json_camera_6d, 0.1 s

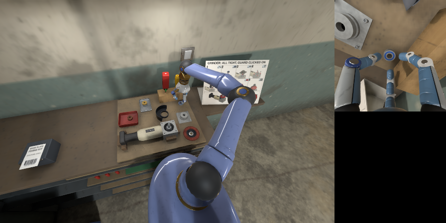R 97 -87 874, -2 62 78, -24 -76 60, 47, tips 0 -31 146, 27 15 147, -27 16 147. Base. Head -14 52. Camera 695, 0 -62 -78
{"arm": {"position": [0.097, -0.087, 0.874], "rotation": [-0.971, 0.172, -0.166, -0.238, -0.764, 0.600], "gripper": 0.047, "thumb": [0.000, -0.031, 0.146], "index": [0.027, 0.015, 0.147], "middle": [-0.027, 0.016, 0.147]}, "base": [0.000, 0.000, 0.000], "head": [-0.250, 0.901]}

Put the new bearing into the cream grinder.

{"arm": {"position": [0.097, -0.087, 0.876], "rotation": [-0.971, 0.178, -0.158, -0.238, -0.768, 0.595], "gripper": 0.046, "thumb": [0.000, -0.031, 0.146], "index": [0.027, 0.015, 0.147], "middle": [-0.027, 0.016, 0.147]}, "base": [0.000, 0.000, 0.000], "head": [-0.252, 0.900]}
